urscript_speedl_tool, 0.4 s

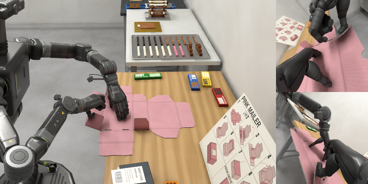R -184 825 1136, 32 88 34, 61 -47 64, 29, tips 16 16 107, 16 77 108, 6 44 74, -10 40 66, -21 39 59. L -113 880 1198, 2 100 -1, -43 2 90, 96, tips 15 12 123, 21 -106 124, 4 -107 125, -13 -107 122, -28 -104 102. Base. Camera 896, 0 54 84, 100 0 0

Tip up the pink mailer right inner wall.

speedl(in_tool([-0.026, 0.038, -0.090, 0.00, 0.00, 0.00]), a=5) # right
rq_move(178) # right
set_thumb([0.000, 0.001, -0.003]) # right
set_index([0.000, 0.000, 0.000]) # right
set_middle([0.000, 0.000, 0.000]) # right
set_ring([0.000, 0.000, 0.000]) # right
set_little([0.000, 0.000, 0.000]) # right
speedl(in_tool([0.000, 0.000, 0.000, 0.00, 0.00, 0.00]), a=5) # left
rq_move(0) # left
set_thumb([0.000, 0.000, 0.000]) # left
set_index([0.000, 0.000, 0.000]) # left
set_middle([-0.002, 0.002, -0.004]) # left
set_ring([0.000, 0.000, 0.000]) # left
set_little([0.000, 0.000, 0.000]) # left
set_base([0.000, 0.000, 0.000])
